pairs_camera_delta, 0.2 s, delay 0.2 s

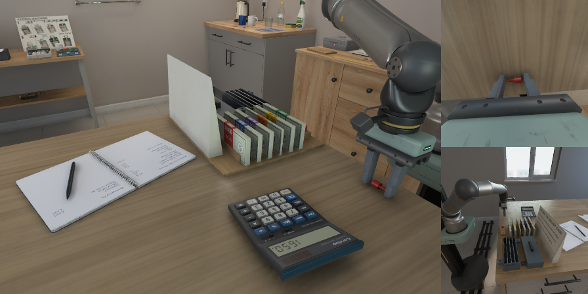R 306 70 552, 1 87 49, -45 -43 78, 39. Base. Camera 350, -1 -87 -49

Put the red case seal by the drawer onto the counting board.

position x=+0 y=-15 z=-8 rotation rx=-1.1 ry=+5.2 rz=-0.2 | base forward=+0 left=+0 turn_left=+0.0
